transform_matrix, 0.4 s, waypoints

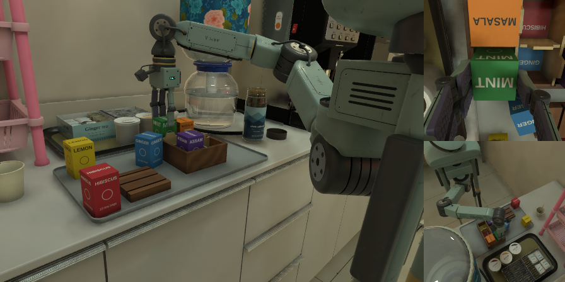R 731 106 111, 0 0 -100, -100 -10 0, 51. Base. Camera 7 464 320, 76 -56 -33, -58 -81 5
matrix: 0.097 -0.995 -0.001 0.731 -0.995 -0.097 -0.002 0.106 0.002 0.002 -1.000 0.111; gripper: 0.051
base: 0.000 0.000 0.000

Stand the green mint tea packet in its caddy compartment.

matrix: 0.097 -0.995 0.000 0.731 -0.995 -0.097 0.000 0.107 0.000 0.000 -1.000 0.098; gripper: 0.050
